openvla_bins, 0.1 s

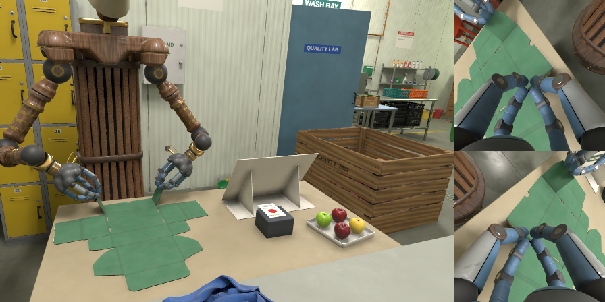R -567 183 1326, 62 59 52, 44 29 -85, 13, tips 0 -16 179, 15 0 178, 1 16 179, -13 0 177. L -308 159 1451, -69 71 -12, -44 -29 85, 12, tips 0 16 179, 16 0 179, 1 -16 179, -14 0 177. Base. Camera 682, 5 -95 -29

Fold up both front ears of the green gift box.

137 126 132 126 128 133 17 128 128 128 128 128 128 128 128 128 128 128 128 119 128 124 131 129 125 17 128 128 128 128 128 128 128 128 128 128 128 128 128 128 128
